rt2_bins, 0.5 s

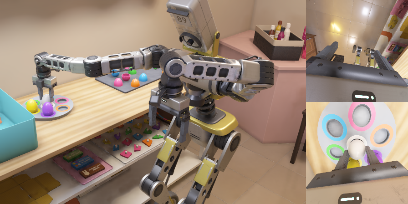R 403 -639 62, 0 0 -100, -38 92 0, 51. L 499 235 328, 0 0 -100, 0 -100 0, 110. Base. Camera 1188 797 882, -66 -60 -46, -69 72 5

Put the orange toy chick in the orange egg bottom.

0 128 128 132 128 128 128 108 128 128 128 128 128 128 0 128 128 128
